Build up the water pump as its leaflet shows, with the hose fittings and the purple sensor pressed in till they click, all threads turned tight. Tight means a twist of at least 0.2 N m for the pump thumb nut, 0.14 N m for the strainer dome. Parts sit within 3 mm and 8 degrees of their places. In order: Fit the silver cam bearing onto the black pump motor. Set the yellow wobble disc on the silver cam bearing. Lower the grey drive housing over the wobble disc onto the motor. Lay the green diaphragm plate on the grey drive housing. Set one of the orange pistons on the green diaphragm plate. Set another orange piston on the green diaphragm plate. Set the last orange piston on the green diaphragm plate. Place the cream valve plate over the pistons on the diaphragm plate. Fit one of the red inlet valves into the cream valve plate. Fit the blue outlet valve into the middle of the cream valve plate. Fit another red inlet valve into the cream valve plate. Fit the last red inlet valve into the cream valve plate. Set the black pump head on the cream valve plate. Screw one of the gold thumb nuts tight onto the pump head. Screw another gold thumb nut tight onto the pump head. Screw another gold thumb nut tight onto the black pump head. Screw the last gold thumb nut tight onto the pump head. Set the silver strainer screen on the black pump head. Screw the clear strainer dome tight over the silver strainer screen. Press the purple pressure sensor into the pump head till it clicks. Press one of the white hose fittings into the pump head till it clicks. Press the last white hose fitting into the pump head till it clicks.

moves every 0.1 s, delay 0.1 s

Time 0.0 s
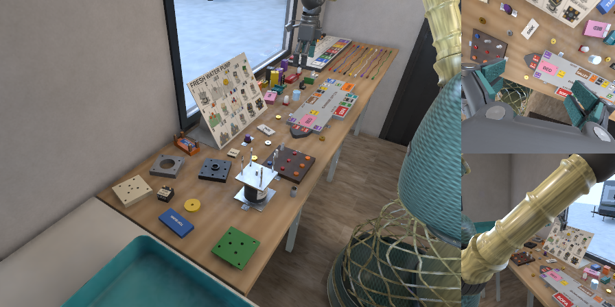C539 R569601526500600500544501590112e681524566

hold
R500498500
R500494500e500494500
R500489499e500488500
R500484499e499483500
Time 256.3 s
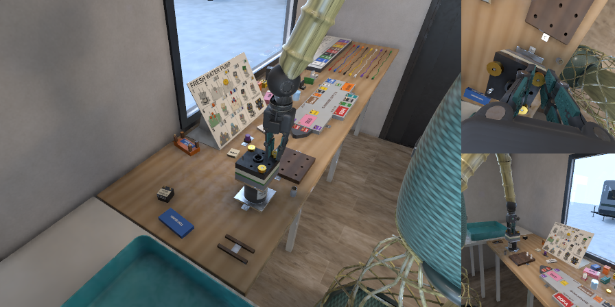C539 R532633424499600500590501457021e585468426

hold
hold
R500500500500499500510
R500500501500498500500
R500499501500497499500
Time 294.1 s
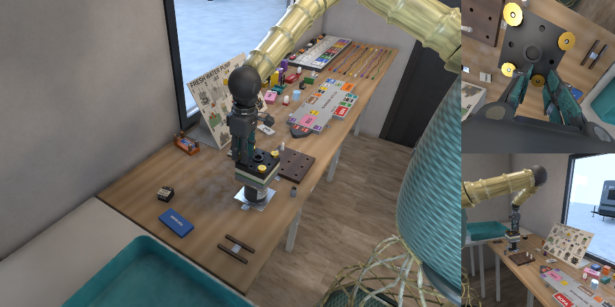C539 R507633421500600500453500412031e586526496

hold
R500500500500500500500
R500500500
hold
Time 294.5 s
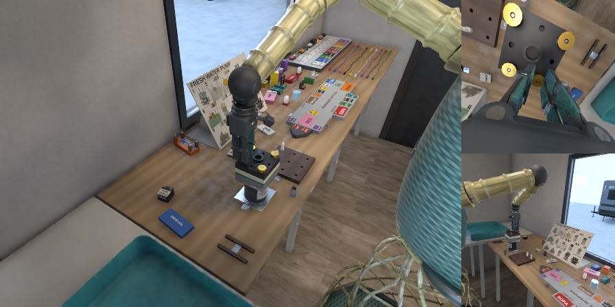C539 R507633421500600500452500412022e586525496

R500500500500516500500
R500500500500537500500e499489494
R500500500500548500500
R500500500500551500500e498484490
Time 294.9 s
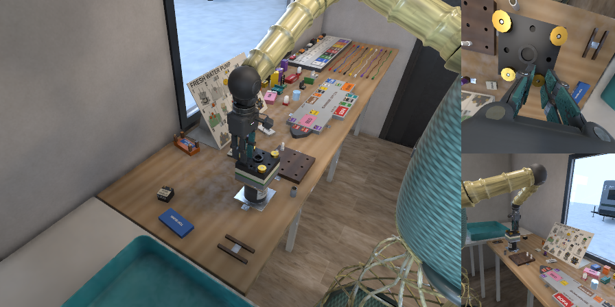C539 R507633421500600500431500428022e586523494

R500500500501552500500e498484490
R500500501501552500500
R501500501501551500500e497481487
R501500501501551500500
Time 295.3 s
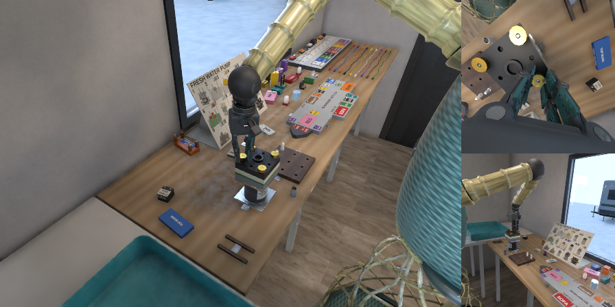C539 R507633421500600499400500508022e585514488

R501500501500551499500e497479483
R501500501501551499500e497480482
R501500501501551499500
R501500501501551499500e496477478
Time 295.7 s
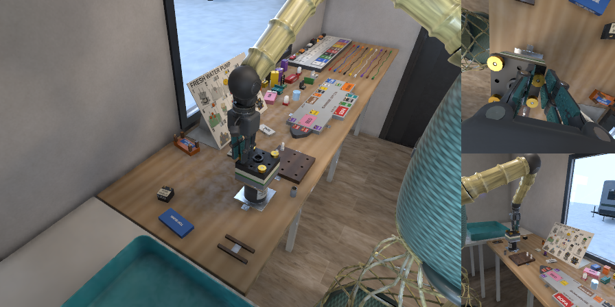C539 R507633421499600499435500576022e583505480

R502500501501552499500
R502500501501552499500e495477474
R502500501501551499500
R502500501501551499500
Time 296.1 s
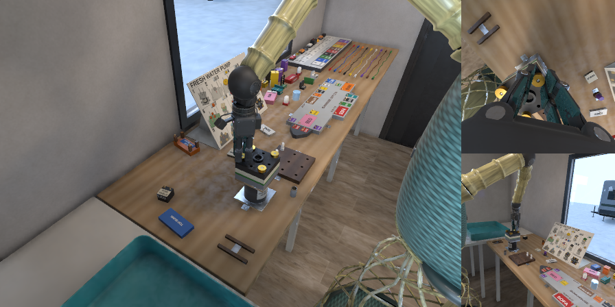C539 R506633421499600499508501600022e582495469

R502500501501551499500e494478467
R502500501501551499500
R502500501501551499500e494480462
R502500501501551499500
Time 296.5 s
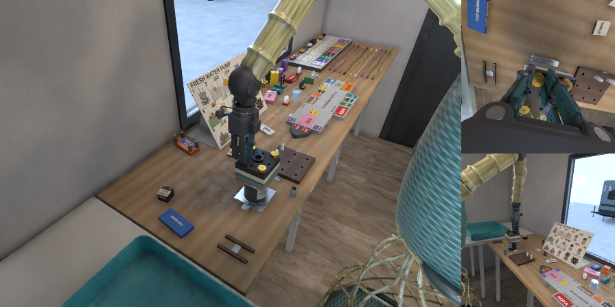C539 R506633421499600499569501572022e580488459

R502500501501551499500e493483459
R502500501501551499500
R502500501501552499500e493487458
R501500501501551499500
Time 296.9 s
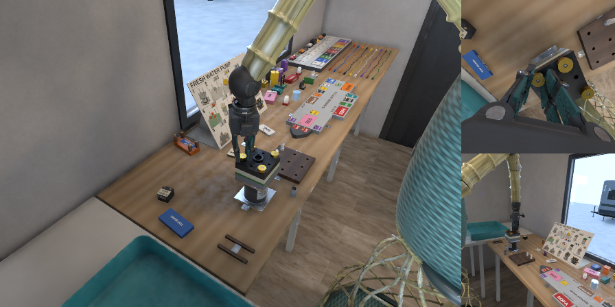C539 R507633421499600499600501503022e578481442

R501500501501535498500
R501499501501515498500
hold
hold
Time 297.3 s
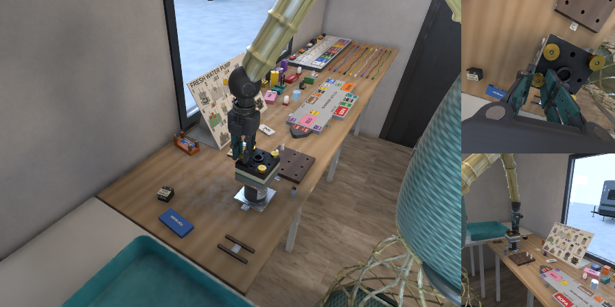C539 R507633421499600500588500452022e576478430

R501500500500500500500
hold
hold
hold
R500500500500500500500
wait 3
R500500500500500500510
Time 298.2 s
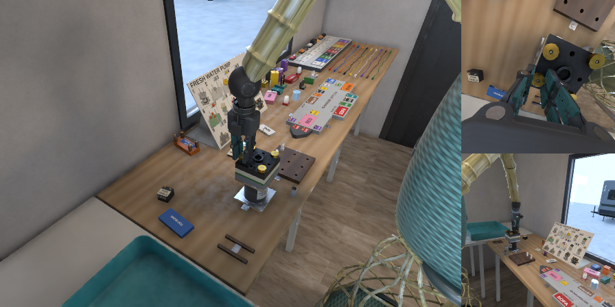C539 R507633421499600500587500451022e576478430

R501500500500499500509
R501499501
R500499501500499499500
R500500500500498499500
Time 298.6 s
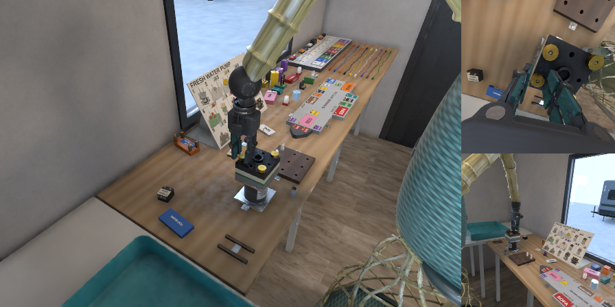C539 R507633421500600500588500452031e576477430

R500500500500482500500
R500500500500462500500e504506528
R501500500500451500500
R500500500500449500500e506512539
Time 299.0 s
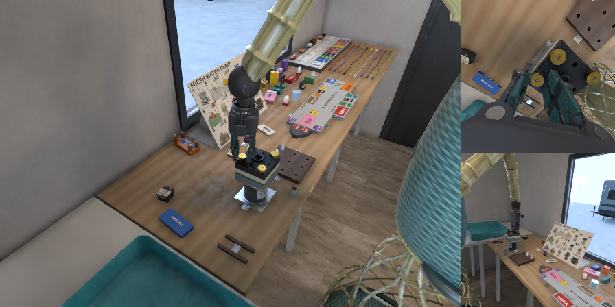C539 R507633421500600500600500499031e577480440

R500500499500449500500
R500500499499449500500
R500500499499450500500e506519540
R500500500500450500500
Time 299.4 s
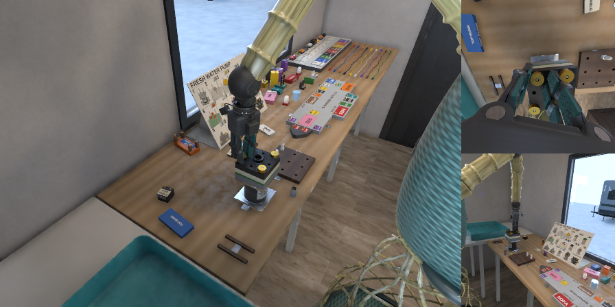C539 R507633421500600500578500563031e579485453

R500500500500449500500e506522535
R499500499499449500500
R500500500499449500500e505523531
R500500500500449500500e505522528
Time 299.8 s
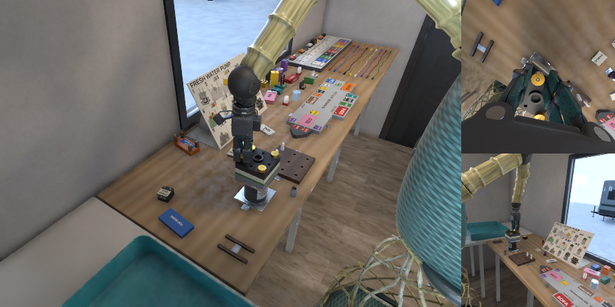C539 R507633421500600500511500599031e581495469

R500500499500449500500
R500500499500449500500e504522523
R500500499500449501500
R500501500499449500500e504521520
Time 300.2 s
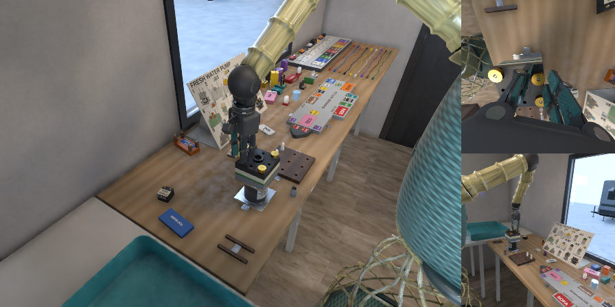C539 R507633421500600500430500571031e584506482

R500500500499449500500e504522519
R500500500500449500500e503521517
R500500499500449500500
R500500499500449500500e503518513
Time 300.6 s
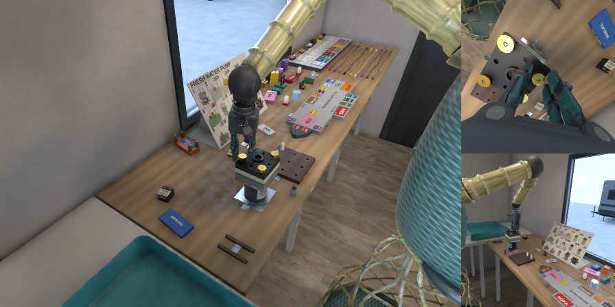C539 R507633421500600500400500501031e585515490

R500500499500449500500
R500500500500449500500e503517511
R499499500500449501500
R500500499499451500500e502516510
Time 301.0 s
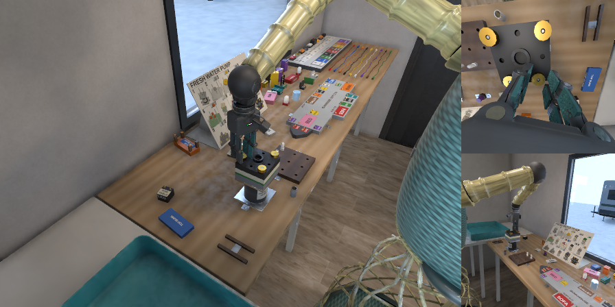C539 R507633421500600500422500437031e586521493

R500499499500467500500
R500501500500487500500
hold
hold
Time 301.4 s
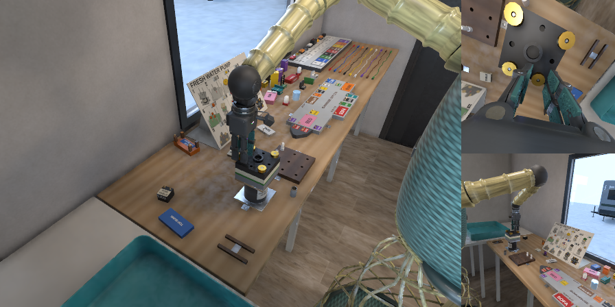C539 R507633421500600500453500412031e586525496

R500499500500501500481
hold
R500500500500500500500
hold
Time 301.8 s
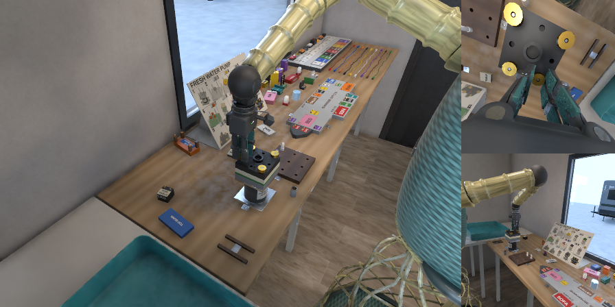C539 R507632421500600500452500412022e586525496

R501500500500501500500
R501500500500513500500
R501500500500528500500e500492496
R501500500500536500500e499492495
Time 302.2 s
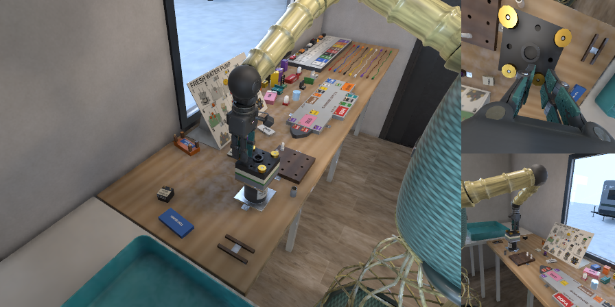C539 R507632421500600500435500424022e586523495

R501500500500538500500
R501500500500538500500e499488493
R501500500500538500500
R501500500500538499500e498488492
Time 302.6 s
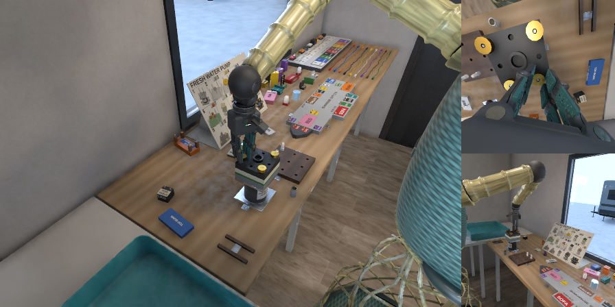C539 R507632421500600500407499464022e586520493

R501500500500538499500e498489492
R501500500500538499500
R501500500501538499500e497487489
R501500500501538499500
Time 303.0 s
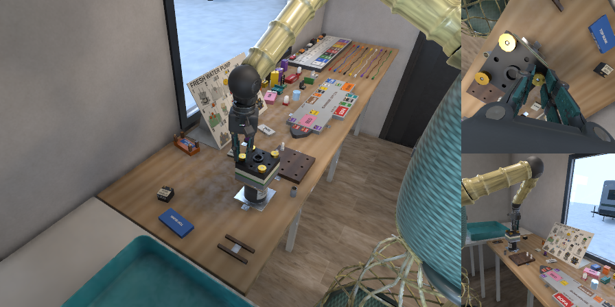C539 R507632421500600499402500521022e585514489

R501500500501538499500e497485488
R501500500501537499500
R501500500500537499500
R501500500500538499500e497485485
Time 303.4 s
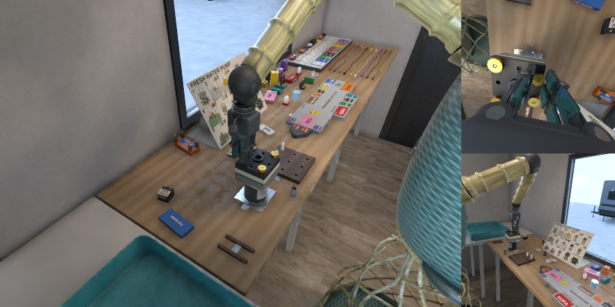C539 R507632421499600500430500571022e584508484

R501500500501538499500
R501500500501537499500e497485484
R501500500500537499500
R501500501500538499500
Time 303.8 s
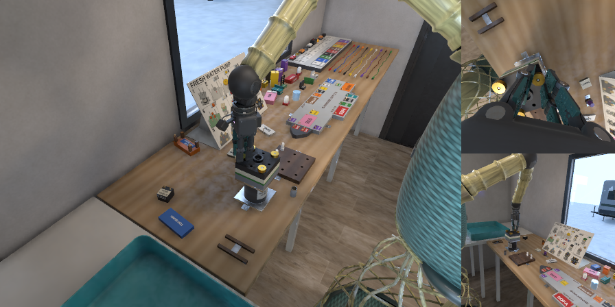C539 R507632421500600500480500598022e583501477

R501500501501538499500e496483479
R501500501501537499500
R501500501501537500500
R501500501501538500500e495483475
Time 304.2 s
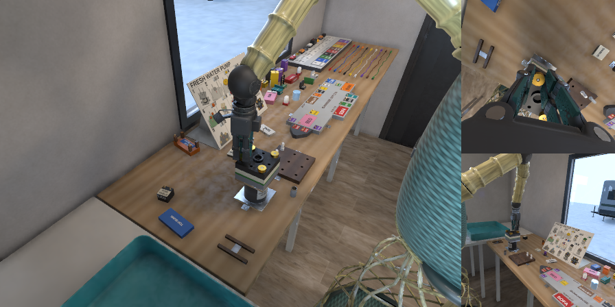C539 R507632421500600499537501593022e582494468

R501500501501538499500
R501500501501537499500
R501500501501537499500e496485471
R501500501501538499500
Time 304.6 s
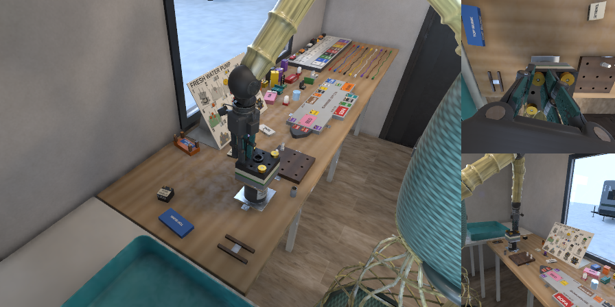C539 R507632421500600499582501558022e580487457

R501500501501537499500e495487470
R501500501501525499500
R501500501501510500500
R501500501501503500500
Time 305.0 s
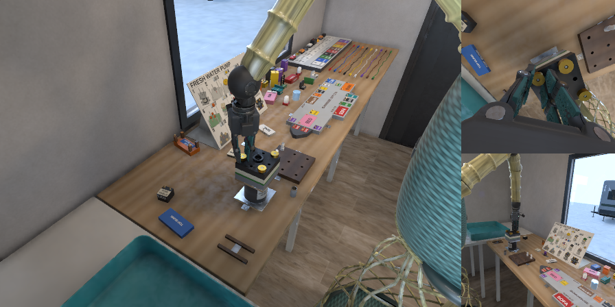C539 R507633421500600499598500519022e578482447

hold
R500500500500500500500
hold
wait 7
R500500500500500500520
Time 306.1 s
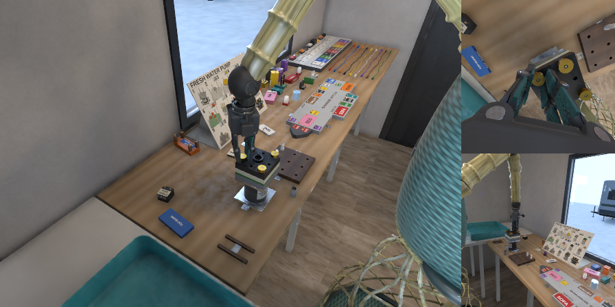C539 R507633421500600499598501518022e578482446

R501500501500501500500
hold
hold
hold
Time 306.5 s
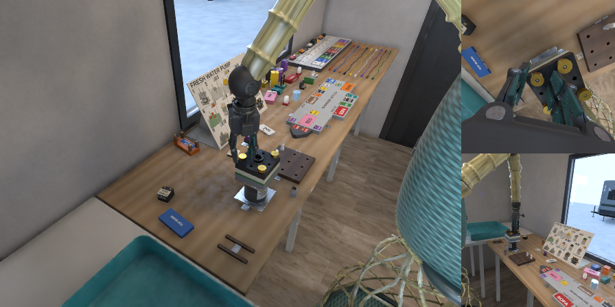C539 R507633421500600499598501517042e578482446

hold
R500496500
R500488500
R502479500
R504474499501499500500
R513476499501498500500e519485504
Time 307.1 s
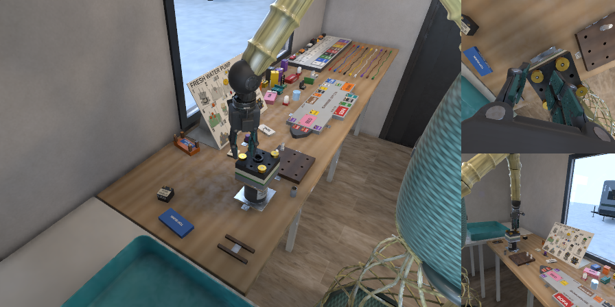C539 R507626421499600500598501518042e583477446

R528486500500496499500e523485508
R543494501499493499500e526483507
R555498501500489500500e530481507
R559499500500487500500
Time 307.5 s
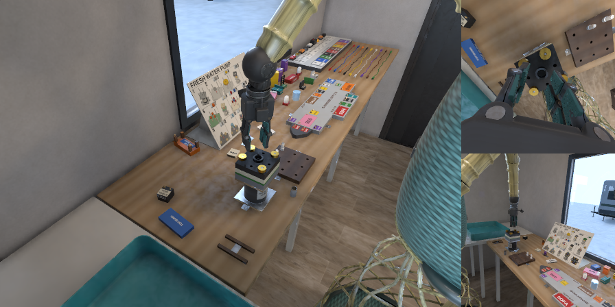C539 R522621421500600500596500526042e595469449

R558500500500487499500
R551503501500489499500
R541507501500491499500e514492503
R528516500500492499500e499501502
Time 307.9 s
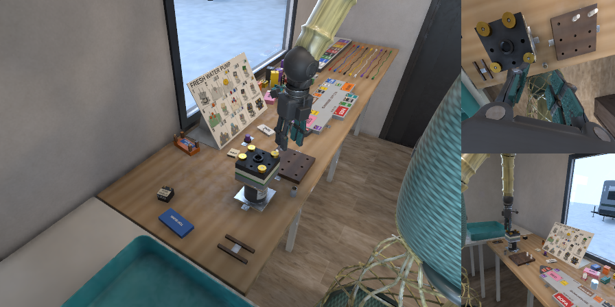C539 R546622422499600500590501543042e605463450

R515530500500491499500
R505543500500490499500
R501552499500489500500
R501552499500490500500e448530475
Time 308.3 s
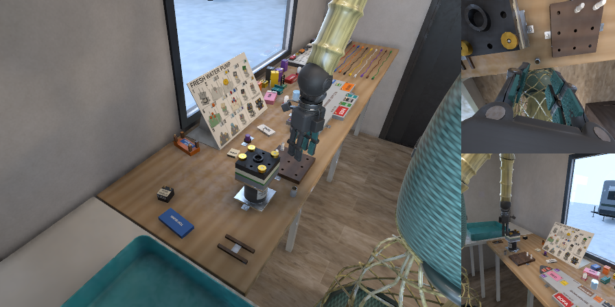C539 R552637422500600500583500556042e589471444

R501545499500493500500
R501536500500496500500
R500525500
R500515500500499501500
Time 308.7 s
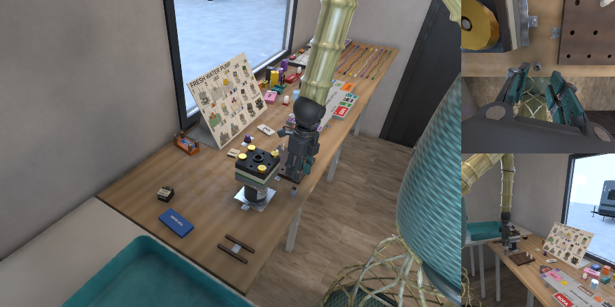C539 R552654422500600500577500563042e575480436

R501508500
R501504500
hold
hold
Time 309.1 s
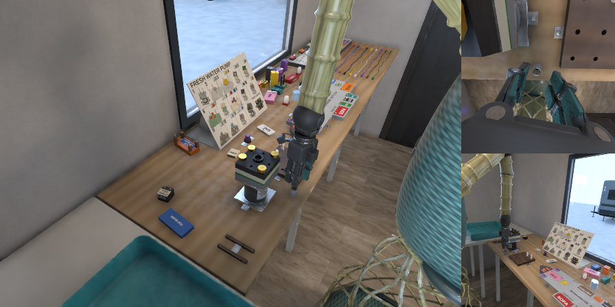C539 R552659422500600500577501564042e570483430

hold
hold
hold
hold
Re502501510
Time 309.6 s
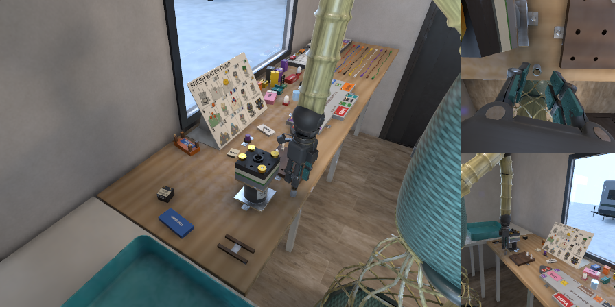C539 R552659422500600500577501564042e570483430

hold
Re504502516
Re505504522
Re506503524
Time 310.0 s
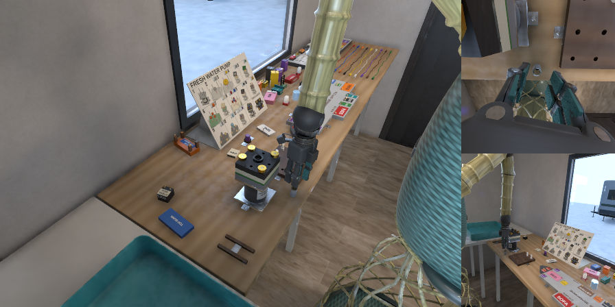C539 R552659422499600500577501564042e571484435

Re506505524
R500500499e507507528
R499502499500500499496e504509524
R499509499e494510507
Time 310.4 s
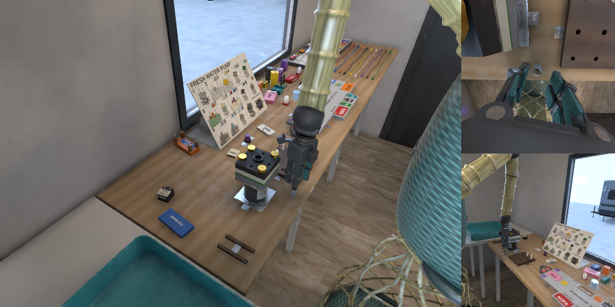C539 R552659422500600500577500564042e574486446

R498516498e487513495
R498521498e484519498
R499522499e486522508
R500518500e491520512
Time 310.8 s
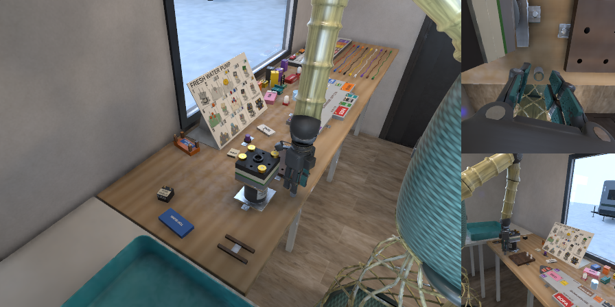C539 R551668421501600500577500564038e568495449

R500512500e496515513
R500506500e501511515
R500503500e502507514
Re502504507
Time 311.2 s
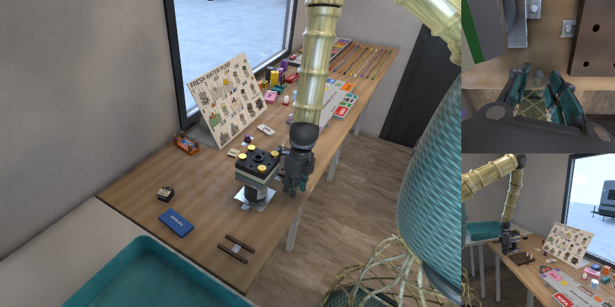C539 R551672421501600500577500564038e568500454

hold
hold
hold
hold
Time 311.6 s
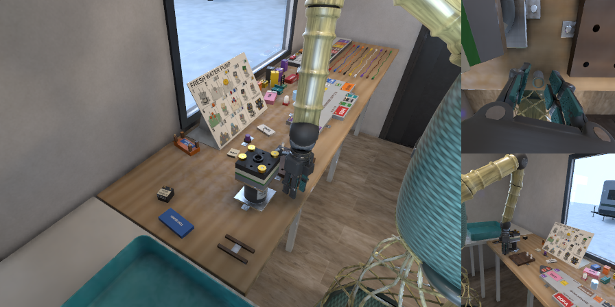C539 R551672421500600500577500564038e568501456

R500500500500500500475
hold
hold
hold
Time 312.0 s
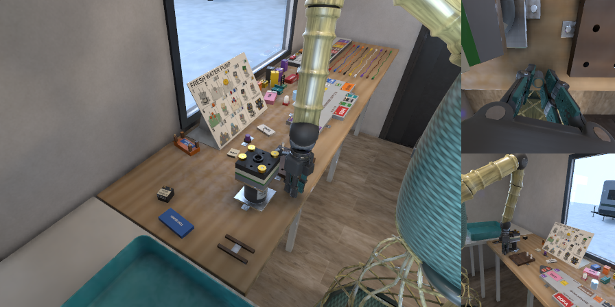C539 R551672421500600500577500564017e568501456

R500499500
R500493500
R500485499500500501495
R500470499e520475504
